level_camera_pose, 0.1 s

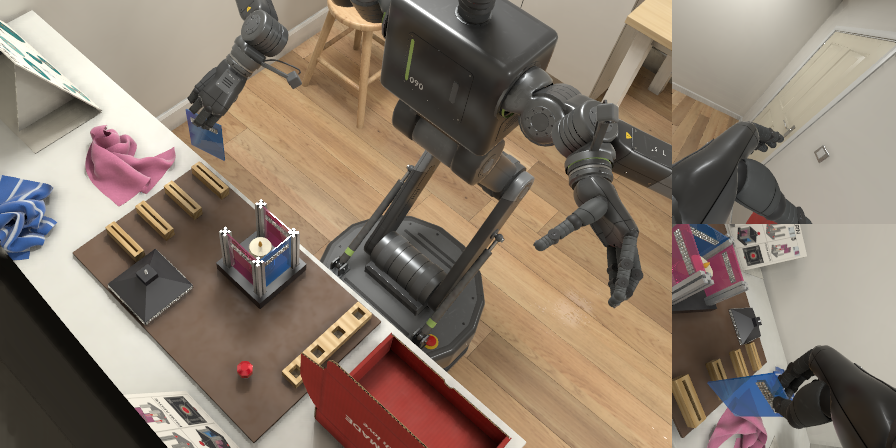R -209 1165 1007, -51 85 10, -35 -10 -93, 0, tips 15 40 124, 23 54 125, 6 52 125, -9 40 63, -19 36 60. L 370 831 484, -60 19 -77, -79 -4 61, 96, tips 15 12 123, 21 -106 124, 4 -106 125, -13 -107 122, -28 -104 102. Base. Camera 2205, 5 84 55, 100 -5 0
R448791502449585510465490407000t500500500i500500500m500500500r500500500l500500500 L592708371440519423421496561096t500500500i500500500m500500500r500500500l500500500 B500500500

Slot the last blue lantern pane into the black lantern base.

R449783499449586501481490402000t502514495i499493497m500493496l501500500 L593708371440519423421496561096
